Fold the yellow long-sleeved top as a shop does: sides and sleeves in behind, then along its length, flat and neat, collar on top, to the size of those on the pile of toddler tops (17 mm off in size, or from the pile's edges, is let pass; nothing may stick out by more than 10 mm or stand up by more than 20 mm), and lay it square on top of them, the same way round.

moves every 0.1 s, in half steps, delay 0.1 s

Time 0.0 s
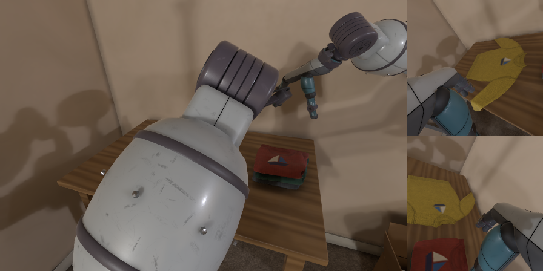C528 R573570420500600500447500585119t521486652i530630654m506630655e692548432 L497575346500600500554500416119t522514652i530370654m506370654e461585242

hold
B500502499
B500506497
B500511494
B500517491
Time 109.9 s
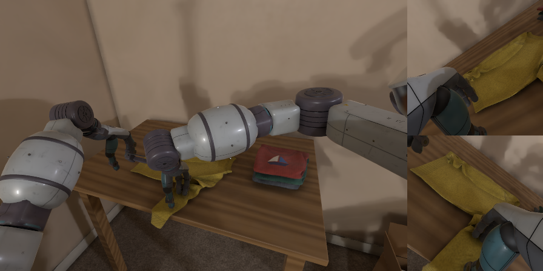C528 R469632386494599484532517593055t521521653i530596655m506596654e575561389 L419611414499600499464499407056t522480653i530404654m506403654e405601288

Ri501504500
hold
hold
Ri500503501
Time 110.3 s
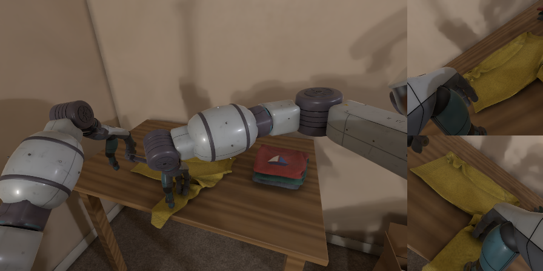C528 R469632386494599484532517593055t521521653i530596654m506596654e575561389 L419611414499600499464499407056t522480653i530404654m506403654e405601288

Rm500500501
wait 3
Ri500503500m500500499
R499500502500500500500
R500498500
R500494500498502499500
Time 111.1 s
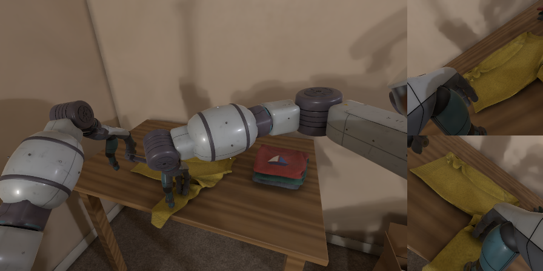C528 R469631386495599485532516593055t521521653i530597655m506595654e575561389 L419611414499600499464499407056t522480653i530404654m506403654e405601288

R498482499498504499500
R493474496501504498500i500499500
R487480491503506499500i500497500
R479488484503508499500e471486491
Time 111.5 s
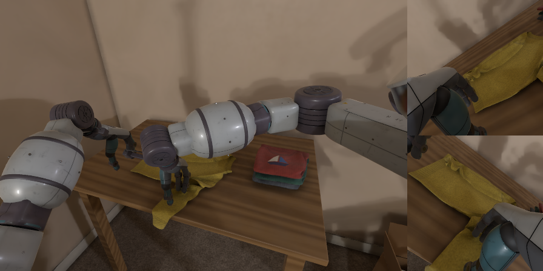C528 R467627385495599485535516592055t521521653i530597655m506595654e573559388 L419611414499600499464499407056t522480653i530404654m506403654e405601288

R471492478503508499500e457476486
R465494472503510499500e450480483
R462496469501510498500
R464498470501510498500
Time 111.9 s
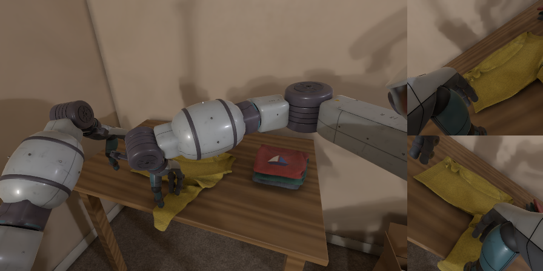C528 R460626380494599487542514590054t521521653i530595655m506595654e563556385 L419611414499600499464499407056t522480653i530404654m506403654e405601288

R469502472503510499500
R475508475503508499500
R480516478504506497500
R486522484
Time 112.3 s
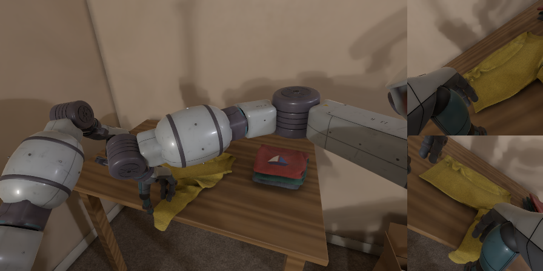C528 R455628374495599489547512587054t521521653i530595655m506595654e555558381 L419611414499600499464499407056t522480653i530404654m506403654e405601288

R490520488
R497512494500502500500
hold
hold
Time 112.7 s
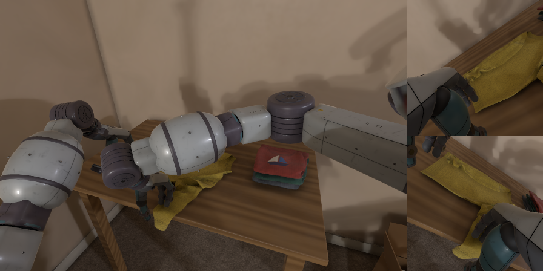C528 R453630373495599490549511587054t521521653i530595655m506595654e553560380 L419611414499600499464499407056t522480653i530404654m506403654e405601288

R498500499
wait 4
R501500498
R503504495
R504506493
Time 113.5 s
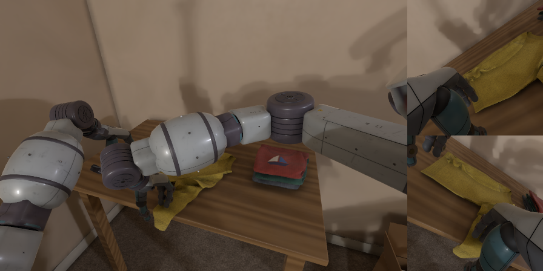C528 R453631372495599490548511587054t521521653i530595655m506595654e553560380 L419611414499600499464499407056t522480653i530404654m506403654e405601288

R504508493
R503506495
R502504496
R501504498
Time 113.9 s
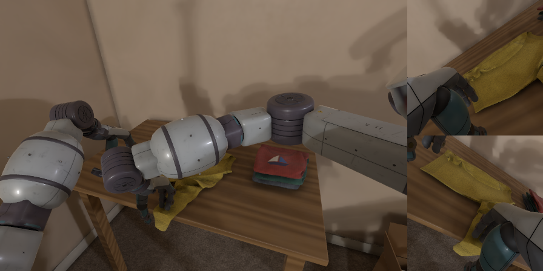C528 R454632371495599490548511587054t521521653i530595655m506595654e553561380 L419611414499600499464499407056t522480653i530404654m506403654e405601288

R500504500
R500504500
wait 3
Ri499500499
hold
R499504502
R497504510
